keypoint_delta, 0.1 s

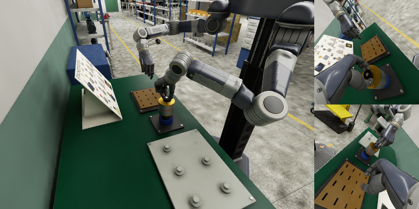R -46 409 881, 0 100 0, 35 0 -94, 14, tips 15 27 124, 15 67 125, 6 43 74, -10 40 66, -21 39 59. L 42 413 648, 1 100 0, 48 0 -88, 26, tips 16 -26 124, 24 -66 125, 6 -68 125, -10 -41 57, -21 -40 52. Base. Camera 564, -1 58 82, 100 1 0

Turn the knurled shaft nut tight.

R499500500503500496500500504t500500500i500500500m500500499l500500500 L498501500478499509521499490t497489497i499504499m500505498r500499499l500499499 B500500500
